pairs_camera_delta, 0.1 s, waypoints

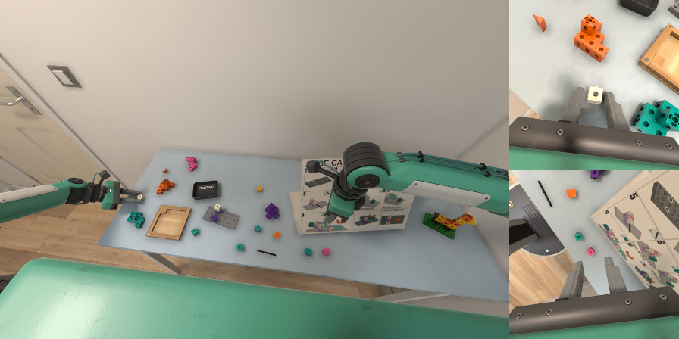R 214 125 521, 0 64 77, 44 -69 57, 32. L -502 122 793, 65 23 73, 42 69 -59, 32. Base. Head 6 50. Camera 1485, 0 -64 -77

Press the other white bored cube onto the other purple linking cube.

R: rotation rx=-0.4 ry=-0.4 rz=+0.1 | L: position x=+0 y=+0 z=+0 grip=-32 | base forward=+0 left=+0 turn_left=+0.0
